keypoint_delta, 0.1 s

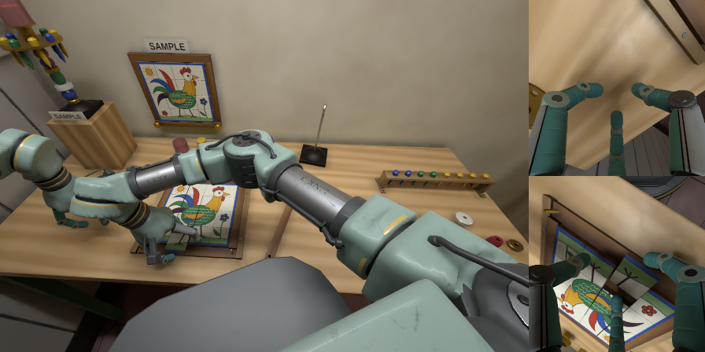R -215 532 260, 33 94 11, -94 32 10, 77, tips 0 -46 147, 41 23 147, -41 24 147. L -463 513 317, 1 100 0, 92 -1 -38, 43, tips 0 30 146, 25 -15 146, -25 -15 146. Base. Head -21 47. Camera 570, 0 73 68, 100 0 0

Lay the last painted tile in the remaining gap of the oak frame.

R501499512505497506497500509t500500500i500500500m500500500 L500500500496500502504500499t500501501i502499501m498499501
